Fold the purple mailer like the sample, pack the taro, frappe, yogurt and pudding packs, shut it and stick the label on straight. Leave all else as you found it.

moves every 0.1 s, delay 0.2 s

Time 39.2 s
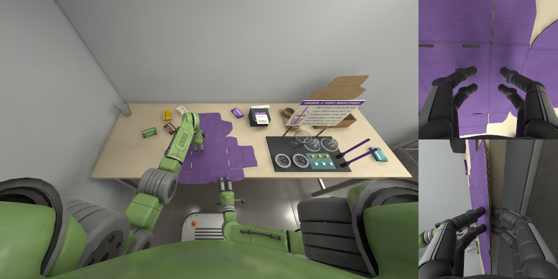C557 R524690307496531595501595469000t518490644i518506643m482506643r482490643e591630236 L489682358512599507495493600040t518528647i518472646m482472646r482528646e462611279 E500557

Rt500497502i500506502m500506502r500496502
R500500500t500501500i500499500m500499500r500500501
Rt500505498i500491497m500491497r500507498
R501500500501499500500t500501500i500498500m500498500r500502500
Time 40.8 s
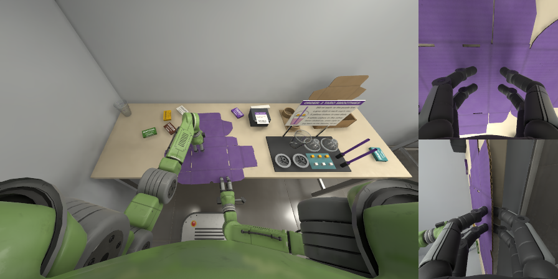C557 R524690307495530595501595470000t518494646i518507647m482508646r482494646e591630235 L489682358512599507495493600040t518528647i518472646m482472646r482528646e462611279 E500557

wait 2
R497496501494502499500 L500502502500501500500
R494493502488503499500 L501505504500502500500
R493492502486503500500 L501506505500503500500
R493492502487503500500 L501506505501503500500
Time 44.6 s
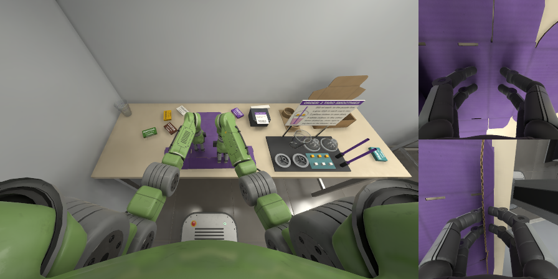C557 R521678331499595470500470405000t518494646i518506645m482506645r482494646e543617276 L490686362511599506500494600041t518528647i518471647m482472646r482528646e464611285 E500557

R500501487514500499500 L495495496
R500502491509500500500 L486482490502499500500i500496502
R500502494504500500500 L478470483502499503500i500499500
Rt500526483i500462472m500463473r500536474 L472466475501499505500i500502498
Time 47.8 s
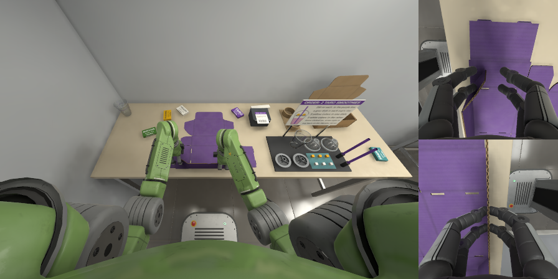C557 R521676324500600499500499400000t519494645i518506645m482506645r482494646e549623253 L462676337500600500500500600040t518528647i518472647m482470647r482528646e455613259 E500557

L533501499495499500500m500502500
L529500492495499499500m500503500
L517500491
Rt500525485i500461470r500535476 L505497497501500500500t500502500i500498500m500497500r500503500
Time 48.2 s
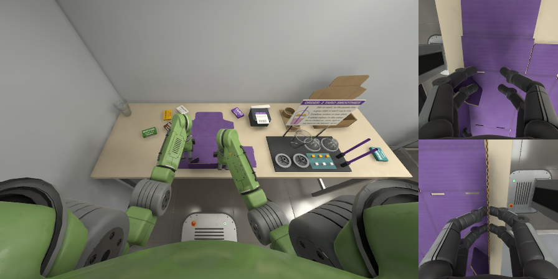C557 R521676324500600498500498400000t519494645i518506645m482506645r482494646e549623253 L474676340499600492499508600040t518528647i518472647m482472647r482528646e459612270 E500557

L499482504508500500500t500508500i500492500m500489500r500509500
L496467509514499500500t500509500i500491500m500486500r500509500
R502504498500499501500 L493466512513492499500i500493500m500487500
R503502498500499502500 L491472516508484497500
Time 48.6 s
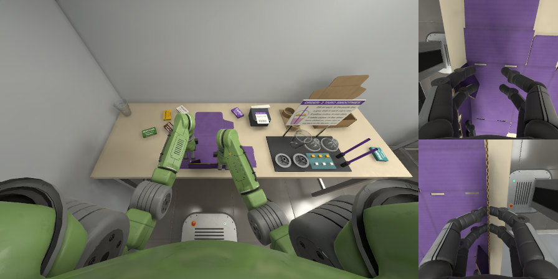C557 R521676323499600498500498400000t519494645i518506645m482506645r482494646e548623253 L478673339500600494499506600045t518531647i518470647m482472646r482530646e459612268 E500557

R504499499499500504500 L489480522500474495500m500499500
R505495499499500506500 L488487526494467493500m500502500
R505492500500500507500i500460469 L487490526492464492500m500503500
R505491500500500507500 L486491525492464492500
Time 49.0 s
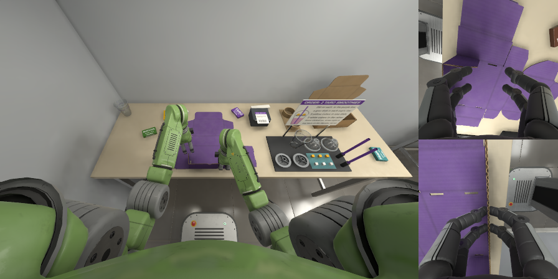C557 R522675323495600498501498400000t519494646i518506645m482506645r482494646e549623252 L473660349505600505469497595058t518537647i518463647m482460647r482536646e458610269 E500557

R505492498500500507500 L486494524493464492500
R505493498500500507500 L485498524493463492500
R505494499499500507500 L485502525493463492500
R505495499499500507500 L485503526493464492500
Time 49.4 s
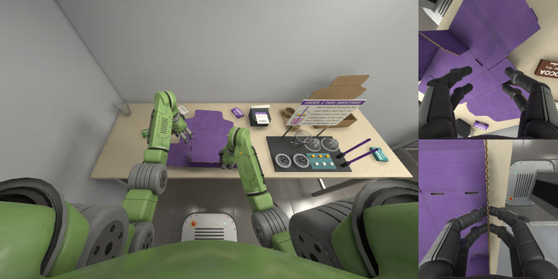C557 R524672323485599499501499400000t519494646i518506645m482506645r482494646e550623249 L468658360517599498424514564058t518537647i518463647m482462647r482536646e455607283 E500557

R505495500500500507500m500462470r500535477 L485504526493464492500
R505495500500500507500 L487504524493466492500
R504496499 L492502514496478495500
R502499498500500502500
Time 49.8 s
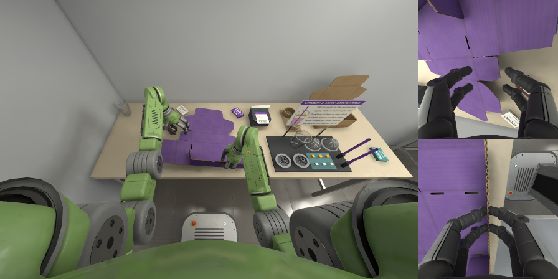C557 R526669323476597498501499400000t519494646i518506645m482506645r482494646e551623248 L462659371530595499405530512058t518537647i518463647m482462647r482536646e450607294 E500557

R500500498
hold
hold
hold
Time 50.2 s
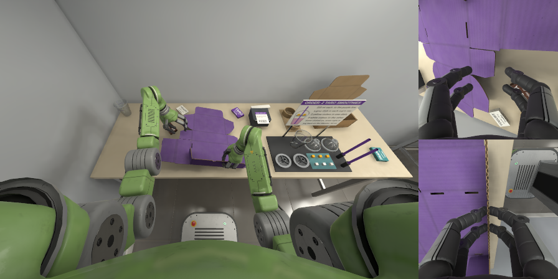C557 R527669323473596499501499400000t519494646i518506645m482506645r482494646e552623248 L460660374533595501405533499058t518537647i518463647m482463647r482536646e448608297 E500557

L502512499
L503523498
L504528498
L506525498500500500500
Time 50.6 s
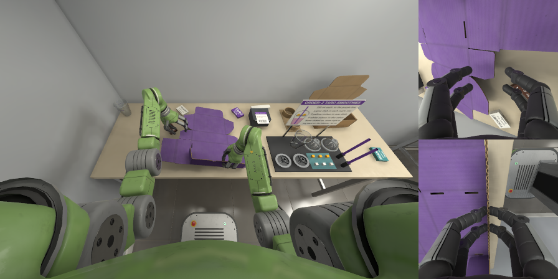C557 R527669323473596498501499400000t519494646i518506645m482506645r482494646e552623248 L461663374533595501405533500058t518537647i518463647m482463647r482536646e448609297 E500557

L518514498
L530501499
Rt500525486i500460468 L528485499500500502500
L522472499500500503500
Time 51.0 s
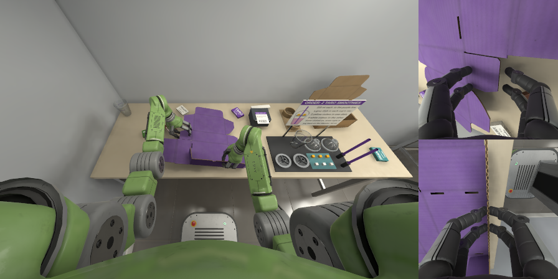C557 R527669323474596498501499400000t519494646i518506645m482506645r482494646e552623248 L467672373533595500405533499058t518537647i518463647m482463647r482537646e450613296 E500557

L523470499501500503500
L527475499501500503500t500499500
L532485499501500504500t500498500
L535495500501500505500
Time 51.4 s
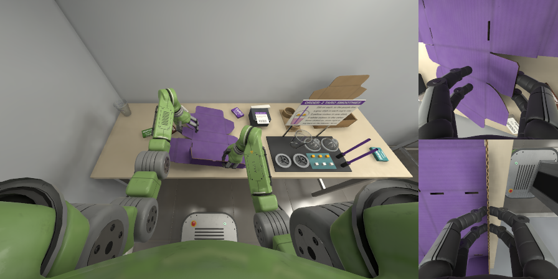C557 R527669323473596499501499400000t519494646i518506645m482506645r482493646e552623248 L477661373529596501404529500059t518538647i518463647m482463647r482537646e455611296 E500557

L535507500499500505500
L531517500498500504500
L522525499499500503500t500497499
L513527499
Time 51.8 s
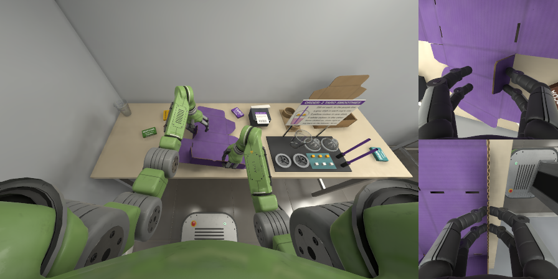C557 R527669323473596498501499400000t519494646i518506645m482505645r482493646e551623248 L492662374521598501402521500059t518538647i518463647m482463647r482538647e463609297 E500557

L506518499
L500502498
Rt500524486r500537475 L495475498504500500500
L490453497508500499500
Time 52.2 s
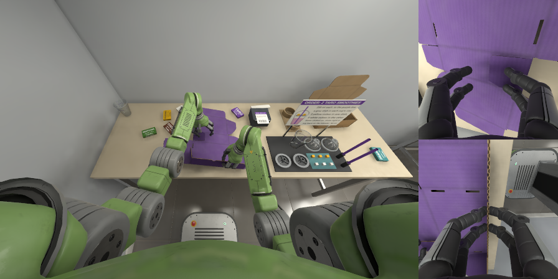C557 R527669323474597498501499400000t519494646i518506645m482505645r482493647e551623248 L497670374519598500402519499057t518536646i518463647m482463647r482537646e467611298 E500557

L487445496509500499500t500500501
L482450494507500499500t500501501
L466471488
L450494482t500501500
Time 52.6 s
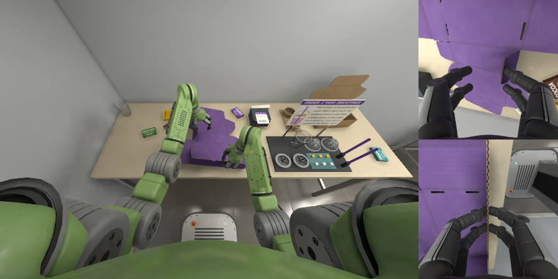C557 R527669323474596498501499400000t519494646i518506645m482505645r482493647e551623248 L492651373520597511402520502057t518536646i518463647m482463647r482537646e464610294 E500557

L444504480499500500500
L443505478498500500500e479502481
Re500503502 L446505472e481501477
L450506465498500501500e484503473
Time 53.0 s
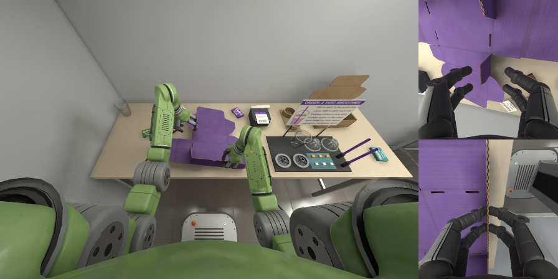C557 R527669323474596498501499400000t519494646i518506645m482505645r482493647e552623248 L472648366521597512402521502058t518537647i518463647m482463647r482537646e456612286 E500557

L453508461497500501500
L456508461497500500500
L464514465496500500500
L474521471496500501500
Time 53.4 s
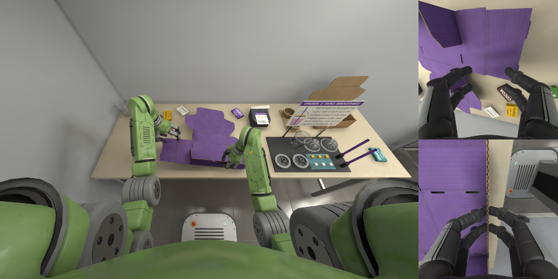C557 R527670323473596498501499400000t519494646i518506645m482505645r482493647e552625248 L450653352521597510402521501058t518537647i518463647m482463647r482537646e449614274 E500557

L487530480494500501500
L500535488493500500500
Rt499524486i500460467m500462469r500536475 L514524495
L525509498
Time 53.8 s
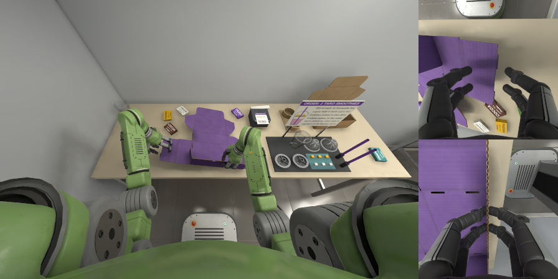C557 R527670323473596499501499400000t519494646i518506645m482505645r482493647e552625249 L441664341521598502402521499058t518537647i518463647m482463647r482537646e447617267 E500557

R497503499500500497500 L525500499
R493507498500500492500 L520496499
R490509498500500490500 L517496498500500500500
R490512499500500489500 L514496499500500501500t500497500
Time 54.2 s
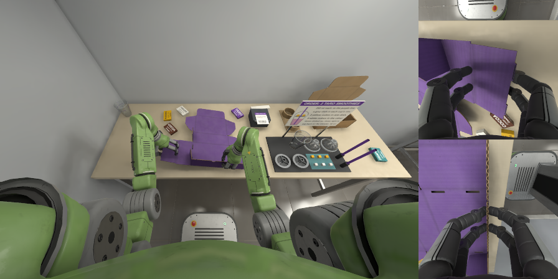C557 R526672323478598498501499400000t518494646i518506645m482505645r482493647e551625249 L450668340520598500402520499061t518540647i518463647m482463647r482537646e449620265 E500557

R490514499500500488500 L514496500500500502500
R492514499500500489500 L516496500500500503500
R495510499500499493500 L525497500t500498500
Rt500524486r500535477 L535498500
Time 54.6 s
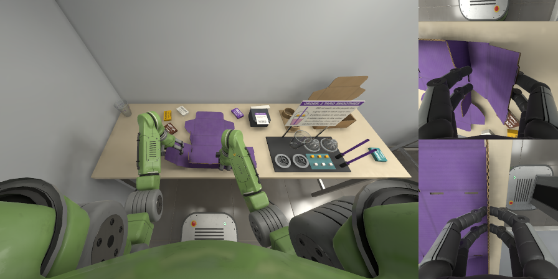C557 R522677323496600499500499400000t518494646i518506645m482505645r482493646e550625251 L456666340518598500402518499058t518537647i518463647m482463647r482537646e451621265 E500557

R500507497498500500500 L539497500
Re500503501 L539494501e509497502
L535488500502500499500
L529483500503500499500
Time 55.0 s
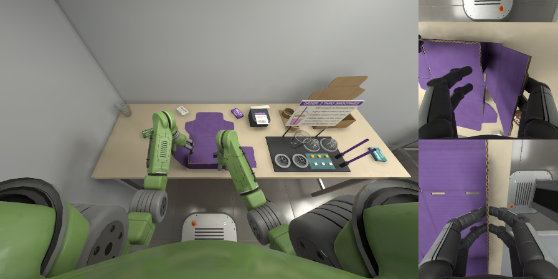C557 R521677324500600499500499400000t518494646i518506645m482505644r482493646e548625253 L471665341517599500401517499058t518537647i518463647m482463647r482537646e454621266 E500557

Rt500528482i500463474m500465475r500538472 L517487500
L506494500
Lt500499499
hold
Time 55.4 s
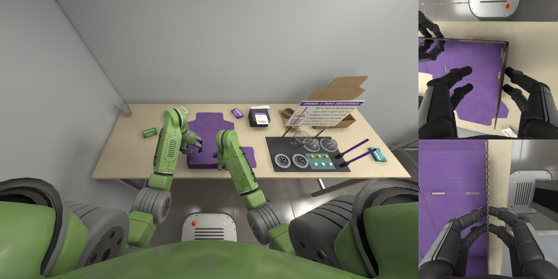C557 R521677324500600499500499400000t519494646i518506645m482505644r482493646e548626253 L481660341517598503401517500058t518537647i518463647m482463647r482537646e457620266 E500557

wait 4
L499499500
hold
Lt500499500
L500500500
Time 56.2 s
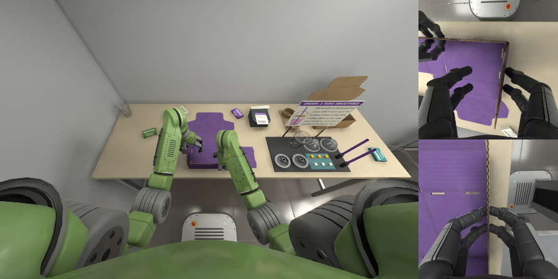C557 R521677324500600499500499400000t519494646i518506645m482506645r482494645e548626253 L481660341518598503402518500058t518537646i518463647m482463647r482537646e457620266 E500557

L507499500
L520496500501500500500t500499501
L527501500500500500500
L525514501497500500500t500497500
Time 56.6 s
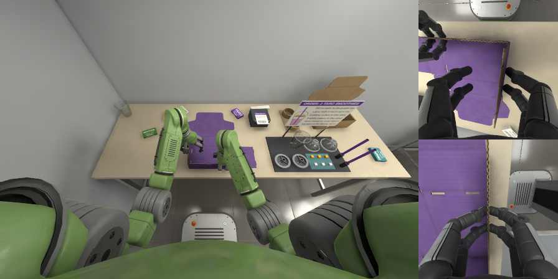C557 R522677324500600499500499400000t519494646i518506645m482506645r482494645e548626253 L484660341517598503402517499059t518538646i518463647m482463647r482537646e458620266 E500557

L518518501t500495499i500505499m500505499r500495499
L509511500498500500500t500492499i500510499m500510499r500489499
L501492499502500499500t500493499i500511499m500511499r500486499
L495469498508500499500t500493499i500509499m500509499r500487499
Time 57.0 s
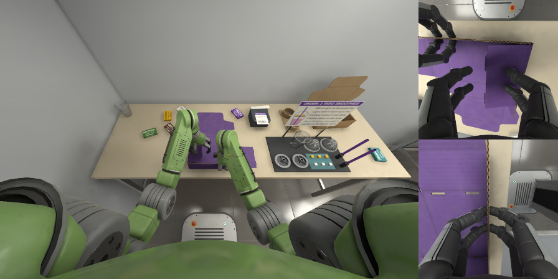C557 R521677324500600499500499400000t519494646i518506645m482506645r482494645e548626253 L493664341517599501401517499055t518536647i518465646m482465646r482538646e461621269 E500557

L493455497511501500500t500491499i500512498m500512498r500486498
L494453496511502500500t500490498i500513497m500512497r500487497
L495467494507510500500t500495500i500505500m500505500r500495500
L496490490501522501500t500495500i500504500m500504500r500496500
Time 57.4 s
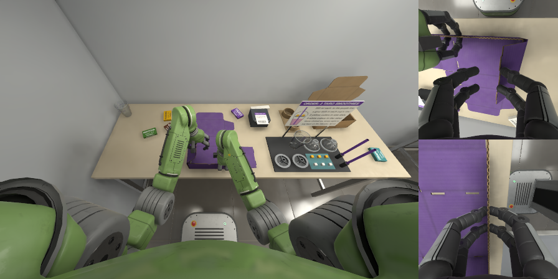C557 R521677324500600499500499400000t519494646i518506645m482506645r482494645e548626253 L491650341517598512401517502033t518527645i518478645m482478645r482522645e460619266 E500557

L497506488497530502500t500504502i500495503m500494503r500505503
L498507492498521502500t500498501i500497502m500498502r500502502
Lt500495499i500506499m500506499r500494499
Lt500500501i500499501m500499501r500501501
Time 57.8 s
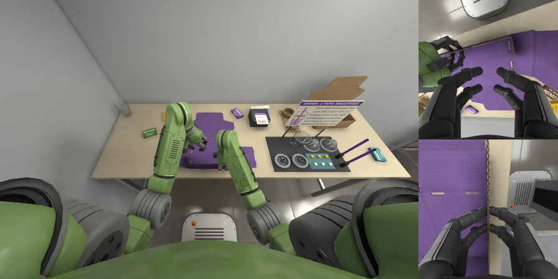C557 R521677324500600499500499400000t519494646i518506645m482506645r482494645e548626253 L490646337519598509406516530024t518522646i518482645m482482645r482518645e459615263 E500557

R500500500500500500500 L500500500500500500500t500499500i500502500m500501500r500498500
Lt500488496i500515494m500516494r500484494
Lt500476490i500531484m500532484r500468484
Lt500473487i500535479m500536479r500465479
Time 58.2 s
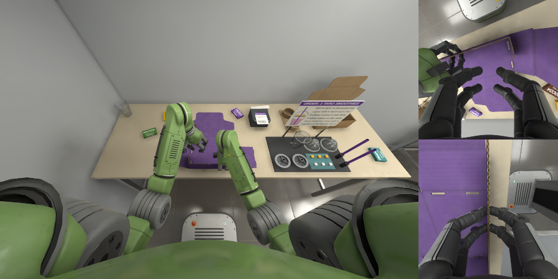C557 R521677324500600499500499400000t519494646i518507645m482506645r482494645e548626253 L489647336519598508408515536022t518521646i518483646m482481646r482518646e459615263 E500557

Lt500483491i500522486m500524485r500476485
Lt500510505i500484507m500487506r500514506
R500501499 L499501497500504500500t500514505i500481507m500483506r500517506
R500504498 L498508488498524502500t500513504
R501507497499499500500 L498516480495544504500t500507501r500509502
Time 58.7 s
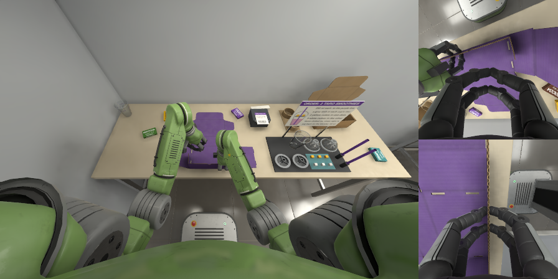C557 R521677324500600499500499400000t519494646i518506645m482506645r482494645e548626253 L490647336519598508408515536000t518508642i518498640m482495641r482505641e459615263 E500557

R501507497 L496520481495546503500m500497501
R501507498498500500500 L494520486496539502500
L493519488497535503500t500499500
R501507498499500500500 L494519488497533503500e502500500
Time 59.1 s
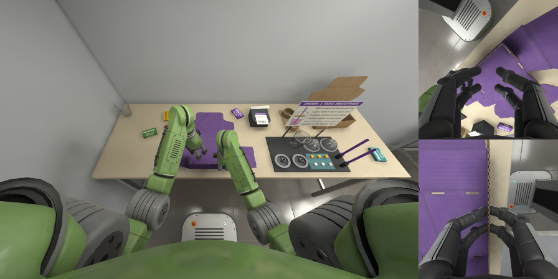C557 R521678324500600499501499400000t519495645i518507645m482506645r482494645e548626253 L488653329515599493437515576026t518521646i518480646m482479647r482521647e458611262 E500557

L494519488497534503500i500501500m500501500r500499500e502503500
L494517489497531502500e502501499
L496510494498519501500
L499504498
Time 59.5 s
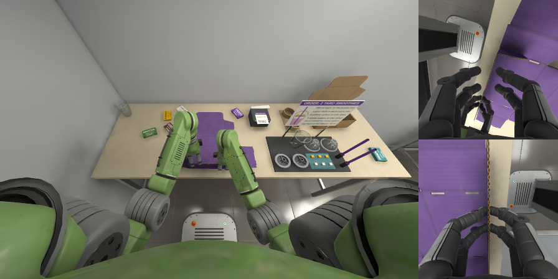C557 R521677324500600499501499400000t519495645i518507645m482506645r482494645e548626254 L485661324505598483482518597025t518520646i518479646m482479647r482521647e459609262 E500557

L500500500500501500500
hold
hold
R501507497501500500500 L501513502500502500500t500498500i500502500m500504500r500497500
